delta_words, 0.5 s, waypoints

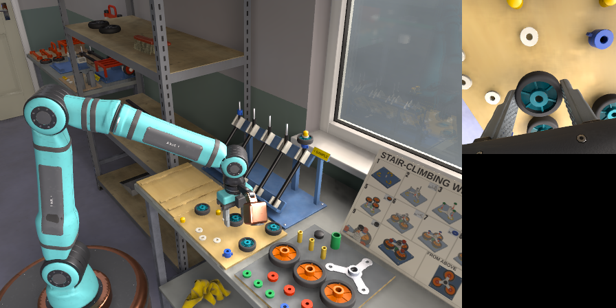R -2 868 1093, 0 100 0, 84 0 54, 55. Base. Camera 924, -1 49 87, 100 2 0

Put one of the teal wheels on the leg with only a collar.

R left 4 up 143 away 162 ccw 2 close 10 B500500500
